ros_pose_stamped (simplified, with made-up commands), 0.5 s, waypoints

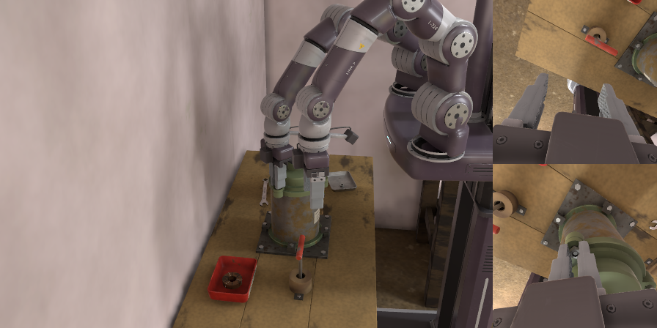R 446 93 969, 0 0 -100, 61 -79 0, 12. L 349 320 1075, -1 0 -100, 20 -98 0, 66. Base. Camera 355 1351 1728, 12 -87 -48, -99 -11 -5
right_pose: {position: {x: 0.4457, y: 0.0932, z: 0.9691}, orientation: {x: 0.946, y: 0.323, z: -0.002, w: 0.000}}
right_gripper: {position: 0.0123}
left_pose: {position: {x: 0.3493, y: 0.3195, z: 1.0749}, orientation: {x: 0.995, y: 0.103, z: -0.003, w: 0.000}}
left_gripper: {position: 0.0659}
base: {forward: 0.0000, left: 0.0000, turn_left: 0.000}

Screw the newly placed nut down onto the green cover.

right_pose: {position: {x: 0.4447, y: 0.0931, z: 0.9692}, orientation: {x: 0.984, y: -0.177, z: -0.003, w: 0.001}}
right_gripper: {position: 0.0004}
left_pose: {position: {x: 0.3491, y: 0.3193, z: 1.0750}, orientation: {x: 0.995, y: 0.103, z: -0.003, w: 0.000}}
base: {forward: 0.0001, left: -0.0001, turn_left: 0.000}
